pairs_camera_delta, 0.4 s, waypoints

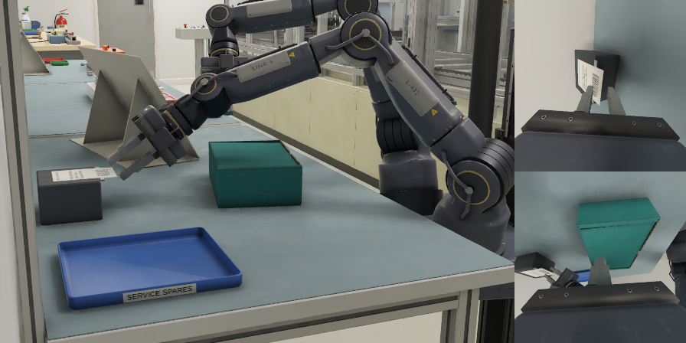R -65 -139 1497, 8 93 -35, 99 -3 14, 0. L -262 -9 1288, -77 62 -12, 54 75 39, 26. Base. Camera 397, 0 -97 -25

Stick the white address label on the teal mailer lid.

R: position x=+1 y=+0 z=+0 grip=+1 | L: position x=-12 y=-8 z=-6 rotation rx=+0.1 ry=-0.4 rz=+0.1 grip=-26 | base forward=+0 left=+0 turn_left=+0.0
